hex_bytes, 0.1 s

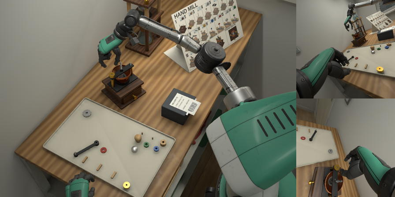R -163 930 933, -1 100 0, -96 -1 -30, 18, tips 15 24 124, 15 70 125, 7 44 74, -9 40 66, -21 39 59. L -201 1035 452, 13 83 54, 20 51 -84, 16, tips 15 -32 124, 21 -62 125, 4 -62 125, -13 -63 122, -28 -65 109. Base. Camera 2004, -1 78 63, 100 1 0

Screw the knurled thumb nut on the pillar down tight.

8028017BD800800800CFA800800800800800800800800800800800800800800800800800800800800800D60800800800800800800800800800800800800800800800800800800
